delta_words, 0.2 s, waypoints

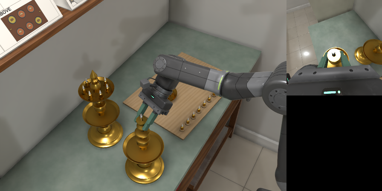R -38 830 678, -51 77 -39, -61 0 79, 37. Base. Camera 1912, -3 72 70, 100 4 0

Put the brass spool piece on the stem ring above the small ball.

R down 22 tipaway 0 close 10 B500500500
